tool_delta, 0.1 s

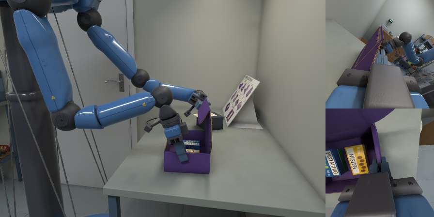R 71 349 716, 33 94 -4, -12 0 -99, 13. L 160 223 928, -12 0 -99, -87 -49 11, 2. Base. Camera 412, 0 24 97, 100 0 0

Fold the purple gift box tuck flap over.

R500500500500500500495 L500495500501500510498 B500500500
